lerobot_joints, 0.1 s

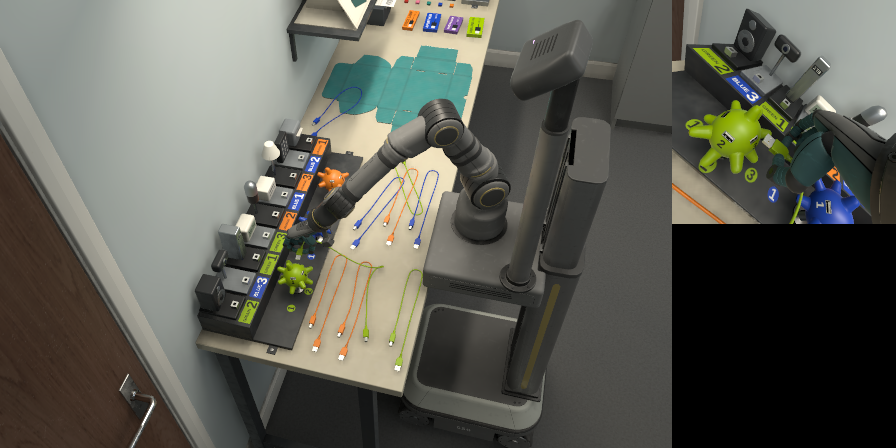R joints -28 22 -1 113 -56 13 79, 497 214 98, 2 12 -99, 100 4 2, 6, tips 15 26 90, 16 50 91, 5 37 54. Torso joints 576. Base. Camera 19 1190 1491, 23 -60 -77, -96 -28 -7
{"j1.pos": -28.4, "j2.pos": 21.8, "j3.pos": -0.6, "j4.pos": 113.3, "j5.pos": -55.5, "j6.pos": 12.8, "j7.pos": 79.1, "grip.pos": 7, "thumb_x.pos": 15.0, "thumb_y.pos": 25.6, "thumb_z.pos": 90.1, "index_x.pos": 15.5, "index_y.pos": 50.2, "index_z.pos": 91.5, "middle_x.pos": 5.1, "middle_y.pos": 37.4, "middle_z.pos": 54.1, "t1.pos": 575.8, "forward.pos": 0.0, "left.pos": 0.0, "turn_left.pos": 0.0}

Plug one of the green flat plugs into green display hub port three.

{"j1.pos": -28.4, "j2.pos": 21.8, "j3.pos": -0.5, "j4.pos": 113.3, "j5.pos": -55.5, "j6.pos": 12.8, "j7.pos": 79.1, "grip.pos": 2, "thumb_x.pos": 15.0, "thumb_y.pos": 27.6, "thumb_z.pos": 89.1, "index_x.pos": 16.1, "index_y.pos": 47.0, "index_z.pos": 89.7, "middle_x.pos": 5.1, "middle_y.pos": 36.9, "middle_z.pos": 53.4, "t1.pos": 575.8, "forward.pos": -0.1, "left.pos": 0.0, "turn_left.pos": 0.0}
